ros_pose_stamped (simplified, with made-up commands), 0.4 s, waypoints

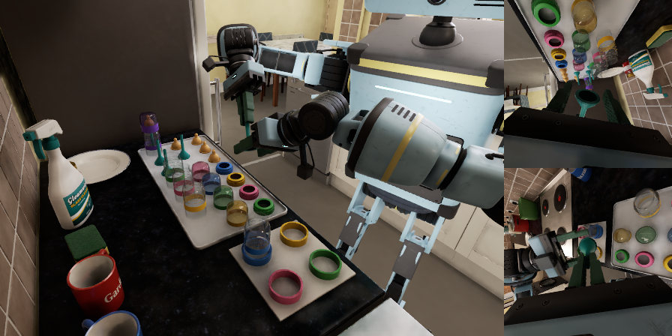R 430 -250 260, 42 57 -70, 4 -79 -62, 9. L 462 -205 207, 7 -80 -60, 91 -20 37, 58. Base. Camera 881 215 516, -61 -60 -52, -71 71 1
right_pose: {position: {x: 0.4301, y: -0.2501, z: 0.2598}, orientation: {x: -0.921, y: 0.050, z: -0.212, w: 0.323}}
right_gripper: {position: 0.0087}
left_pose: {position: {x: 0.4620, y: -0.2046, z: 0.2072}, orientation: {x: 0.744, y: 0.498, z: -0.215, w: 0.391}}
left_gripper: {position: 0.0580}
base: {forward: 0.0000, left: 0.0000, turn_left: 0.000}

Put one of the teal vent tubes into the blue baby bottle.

right_pose: {position: {x: 0.4299, y: -0.2501, z: 0.2595}, orientation: {x: -0.921, y: 0.050, z: -0.212, w: 0.323}}
right_gripper: {position: 0.0060}
left_pose: {position: {x: 0.4625, y: -0.2068, z: 0.2042}, orientation: {x: 0.743, y: 0.498, z: -0.214, w: 0.391}}
